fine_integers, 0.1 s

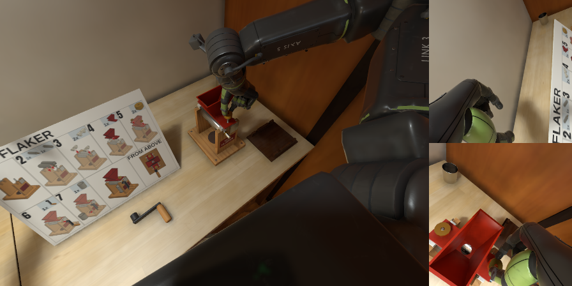R 403 -263 1015, 2 22 -98, 22 -95 -21, 7, tips 16 30 124, 16 58 125, 7 45 62, -10 43 56, -22 41 51. L 579 281 1130, 1 1 -100, -74 68 0, 25, tips 15 -19 125, 15 -74 125, 7 -43 74, -10 -41 66, -21 -39 60. Base. Head -29 56. Camera 86 -34 1419, 49 -27 -83, -49 -87 0
40337,-26276,101511,-29086,-3248,-685,651,1636,3009,12410,1620,5785,12482,653,4535,6247,-991,4318,5568,-2179,4149,5124,57886,28146,113030,-12613,28648,53,2461,1465,-1893,12482,1523,-7395,12516,659,-4314,7411,-962,-4062,6563,-2096,-3894,5970,0,0,0,-5070,9787

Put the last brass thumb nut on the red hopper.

40271,-26355,101422,-29015,-3244,-742,0,1808,4333,11999,1787,4787,12116,646,4486,6320,-1005,4299,5562,-2142,4149,5133,57860,28163,113041,-12615,28649,47,2415,1465,-1903,12481,1513,-7374,12544,616,-4364,7395,-966,-4077,6541,-2114,-3937,5930,5,2,3,-5066,9786
